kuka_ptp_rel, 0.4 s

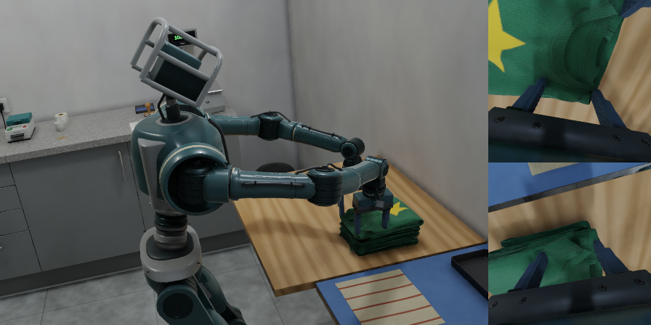R joints 83 18 -100 62 -85 73 134, 560 -91 87, -3 10 -99, -100 -1 3, 77. L joints 78 9 -90 56 86 -79 -42, 557 33 86, -4 -9 -99, -100 -1 4, 77. Torso joints 451. Base. Camera -27 -1456 970, 15 91 -39, 97 -20 -11

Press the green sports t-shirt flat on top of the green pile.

R: PTP_REL {A1 0.12, A2 1.01, A3 -0.10, A4 2.04, A5 -0.28, A6 -0.36, A7 1.02}
R: GRIP(87.7)
L: PTP_REL {A1 -0.06, A2 1.16, A3 -0.14, A4 2.88, A5 -0.58, A6 0.30, A7 1.78}
L: GRIP(87.6)
